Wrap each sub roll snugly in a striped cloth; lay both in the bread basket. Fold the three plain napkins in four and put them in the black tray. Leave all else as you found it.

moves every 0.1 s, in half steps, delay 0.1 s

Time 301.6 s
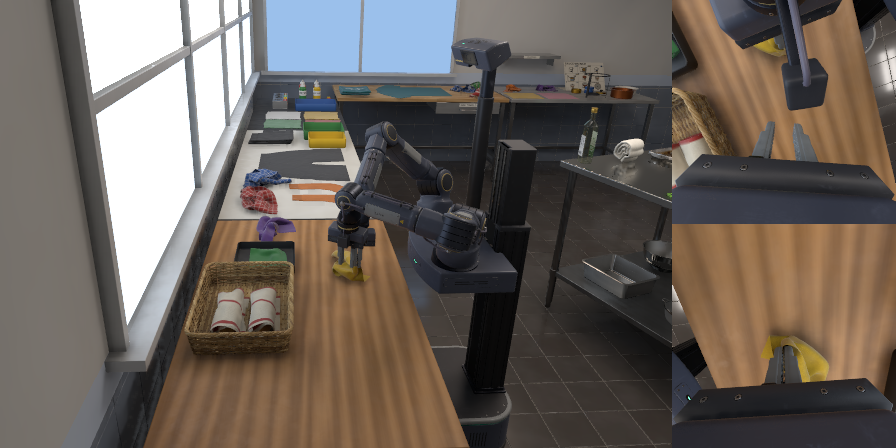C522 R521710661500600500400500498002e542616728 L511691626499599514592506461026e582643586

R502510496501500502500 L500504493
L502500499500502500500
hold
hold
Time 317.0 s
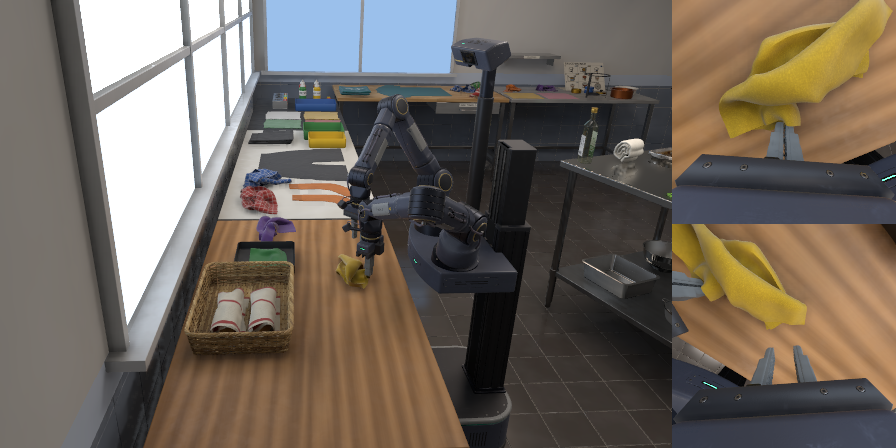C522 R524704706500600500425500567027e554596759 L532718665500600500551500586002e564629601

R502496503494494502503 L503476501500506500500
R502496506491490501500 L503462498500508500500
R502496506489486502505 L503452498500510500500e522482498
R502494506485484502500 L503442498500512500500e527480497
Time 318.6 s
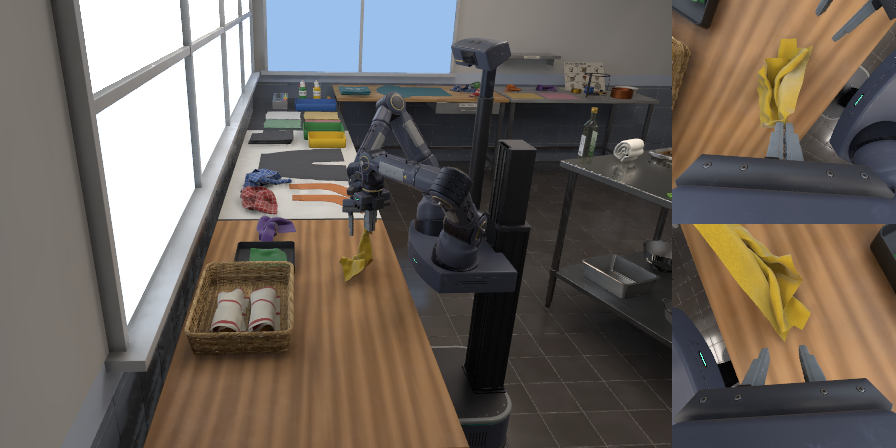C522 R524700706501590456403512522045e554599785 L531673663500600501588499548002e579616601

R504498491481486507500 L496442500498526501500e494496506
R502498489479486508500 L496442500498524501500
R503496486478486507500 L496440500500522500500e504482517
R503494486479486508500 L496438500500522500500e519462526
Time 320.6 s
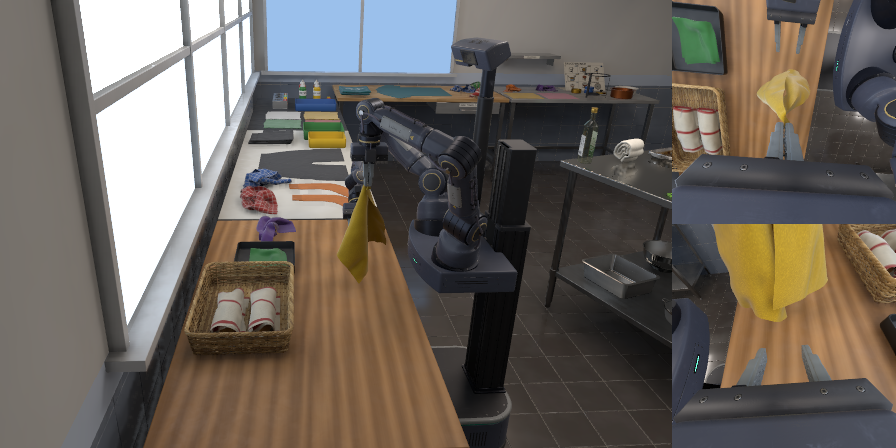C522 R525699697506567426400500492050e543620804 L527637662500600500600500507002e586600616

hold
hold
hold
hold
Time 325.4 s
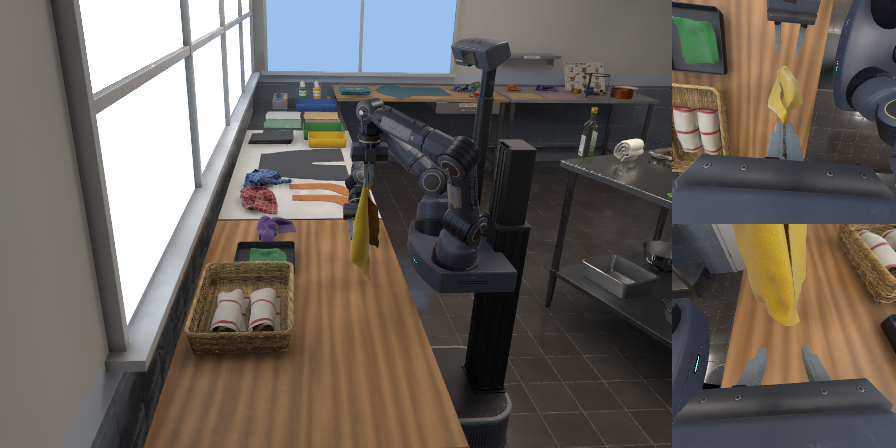C522 R525699696506567426400500492050e543620804 L527637662500600500600500507002e586600616

hold
hold
hold
hold
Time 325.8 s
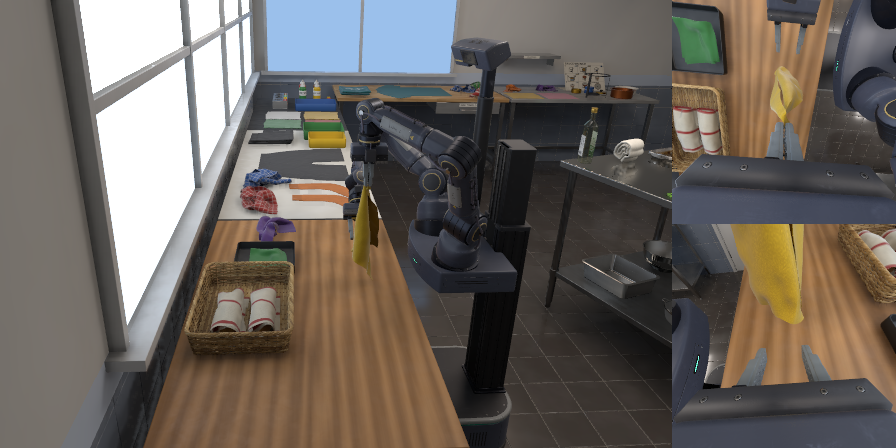C522 R525699696506567426400500492050e543620804 L527637662500600500600500507002e586600616

hold
hold
hold
hold
hold
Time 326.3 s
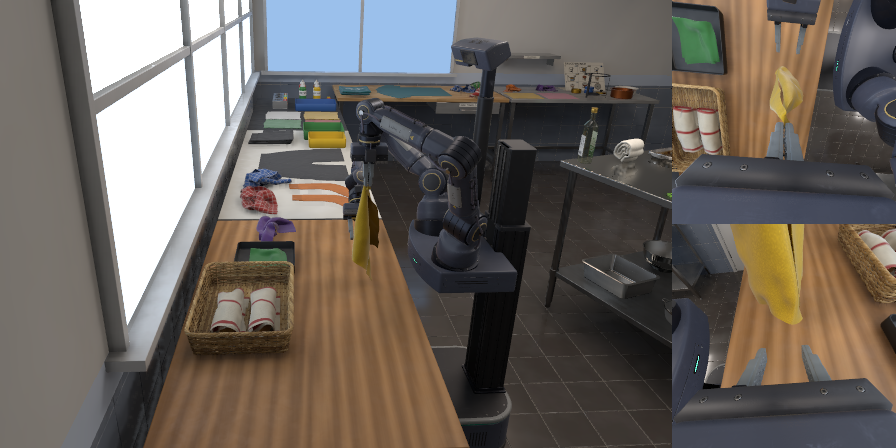C522 R525699696506567426400500492050e543620804 L527637662500600500600500507002e586600616

hold
hold
hold
hold
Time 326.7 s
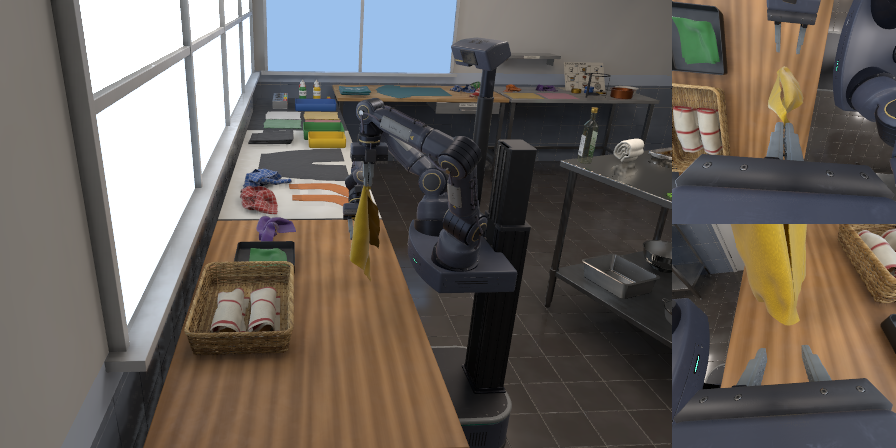C522 R525699696506567426400500492050e543620804 L527637662500600500600500507002e586600616

hold
R500498500498500501500 L503500501500494500500
L503500501500486500500
R501500497497502499500 L503498501500478500500
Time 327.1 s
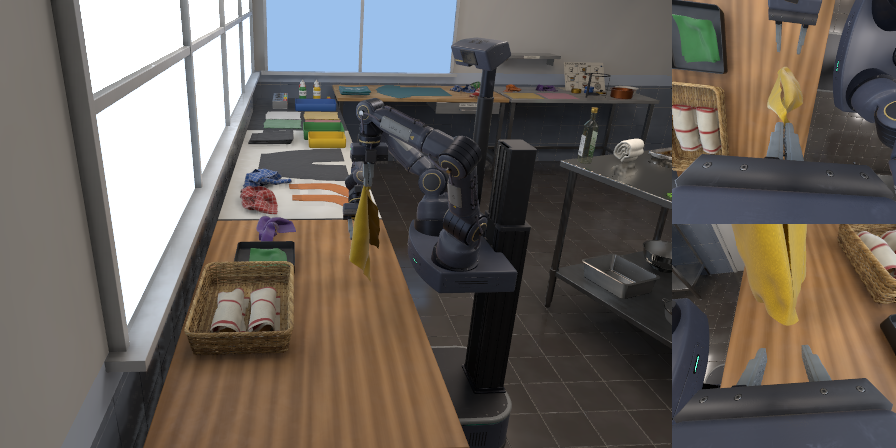C522 R525699696506566425400500492050e543620804 L527638662501600500599499512002e587599616

R500500496496504500500 L503498501500474500500
R500500496496504500500 L501498502500466500500
R500498496496504500500 L501498502501462502500
R500498496494504502500 L503498501499460503500
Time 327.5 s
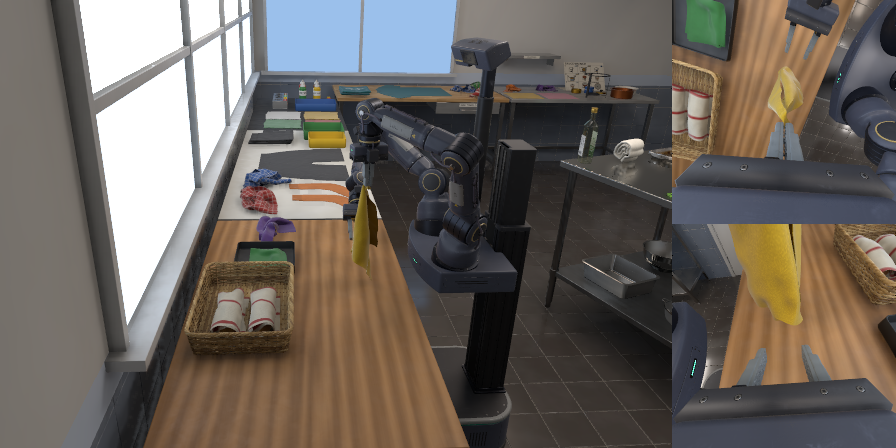C522 R524699695504564423400500495050e542622805 L527637662500600501594499535002e589597618

R498500497494502502500 L503500498498460501500
R497500495494502502500 L503500501500460500500
R497498495493504500500 L501498502502458499500
R500498496494504499500 L503498501500460500500
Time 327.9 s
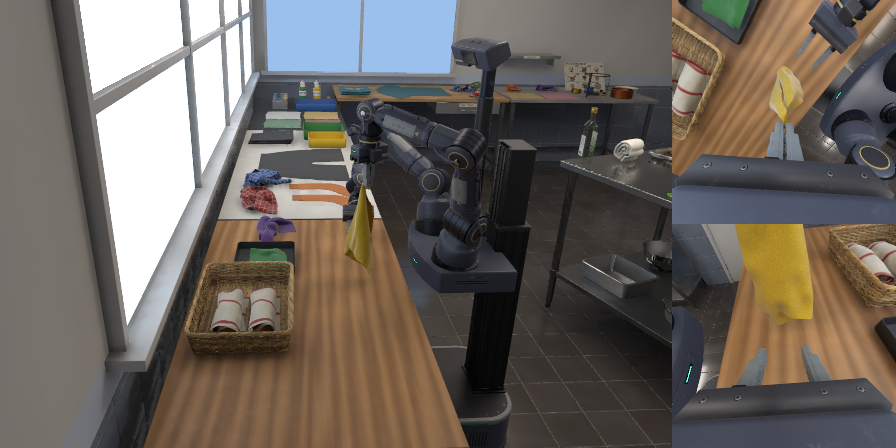C522 R524699694502560420400499497050e541625807 L527637662500600500579500562002e592595621

R498500497496504500500 L503498501500460500500e502498503
R497500495494504502500 L503500501500460500500
R498500494494504502500 L502500499500460500500
R500498496494504502500 L502498499500460500500
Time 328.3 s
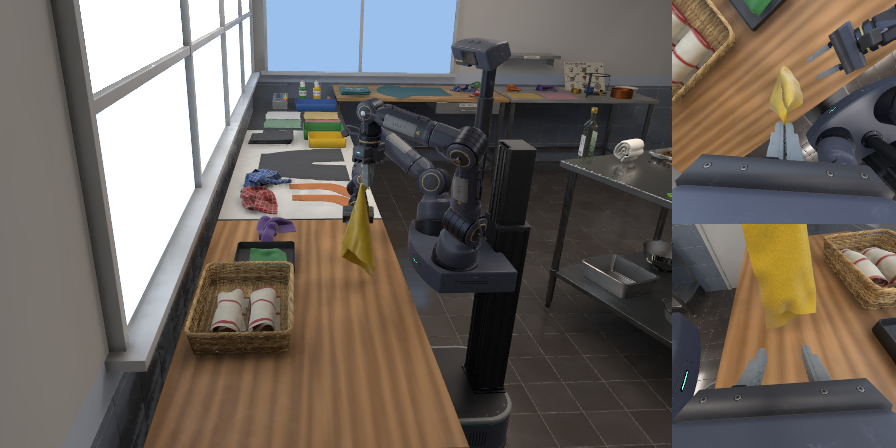C522 R523699693499557418400499500050e540628808 L527638662500600500557500582002e593594622

R500498496496504500497 L503498501500460500500
R498500497494504499500 L503498501500460500500
R497500495493502500500 L503498501500458500500
R497498495494502502500 L503498501500460500500
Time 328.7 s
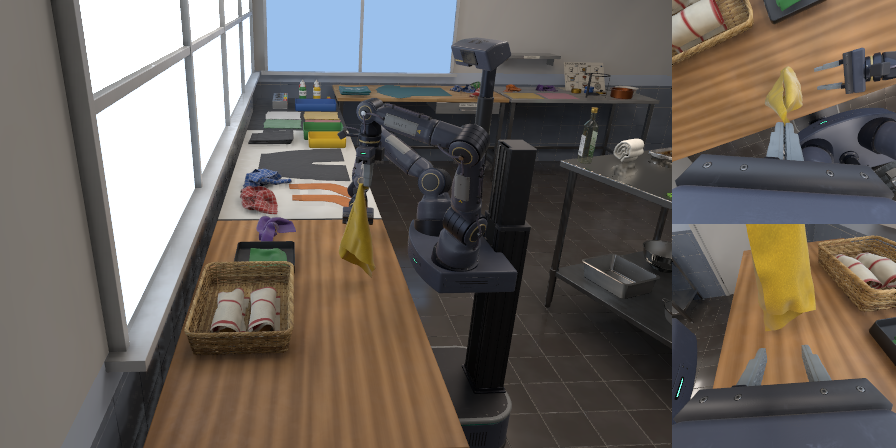C522 R522699692497553415400499503047e539631809 L527637662500600500530499595002e594593624

R498498497494504502500 L503500501498460501500
R500500496496504500500 L503500498498460501500
R500500496496504500500 L502498499500460500500
R498498494494504502500 L503498501500460500500
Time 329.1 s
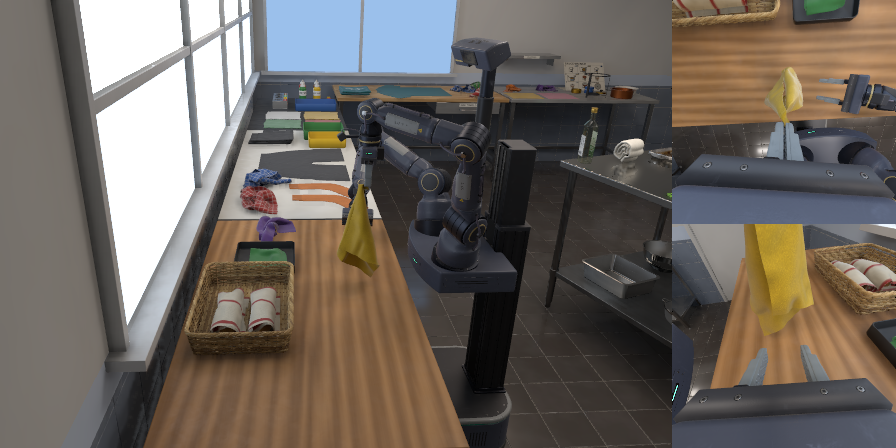C522 R521699691494550414400499506047e538634810 L527637662500600500500500600002e595592626

R498498494494504502500 L503500501500460500500
R498500497493504500500 L503498501501460502500e500502500
R498500497 L502498499501460502500
R498500497496504500500 L502498499500464500500
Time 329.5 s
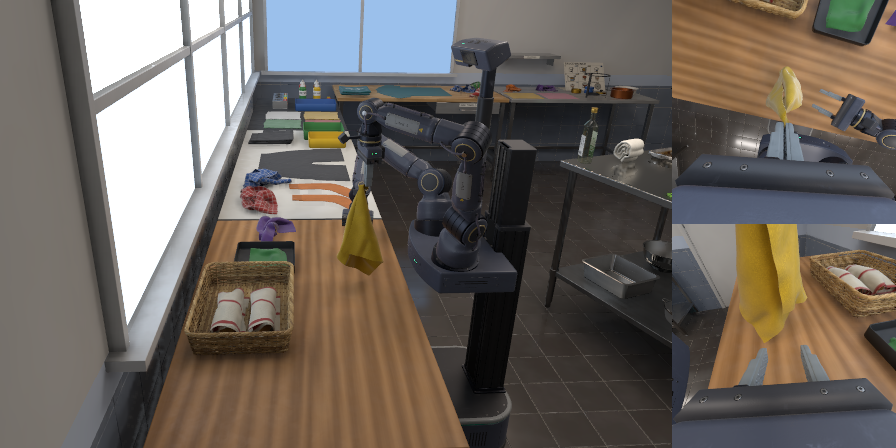C522 R521700690492546412400499508047e537638811 L527637662500600500470500595002e596592626

R497498495494504502500 L503498501500470500500
R498500497494504502500 L503500501500476500500
R498498497494504502500 L503500501500484500500
R500498496494504499500 L503504501
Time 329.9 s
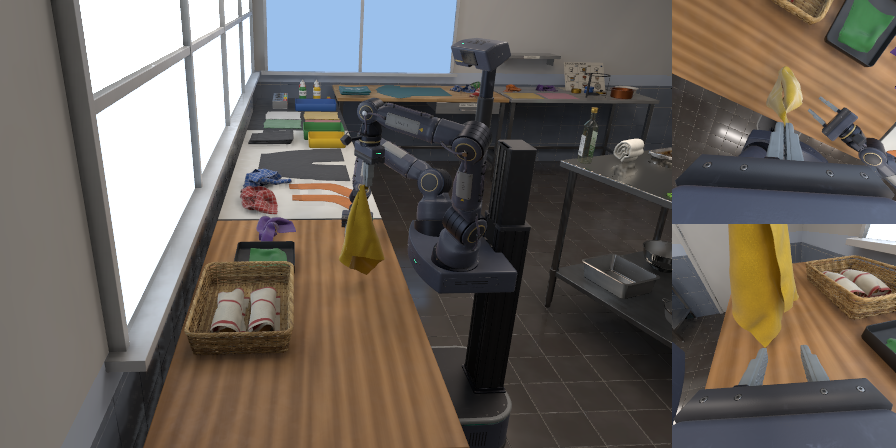C522 R520699689489542410401498511047e536642812 L527637662500600500454500589002e596592627

R498498494494504499497 L503508501500496500500
R498500494494504502500 L502512499
R500500496494502502500 L502518499
R498498497494504502500 L503522501
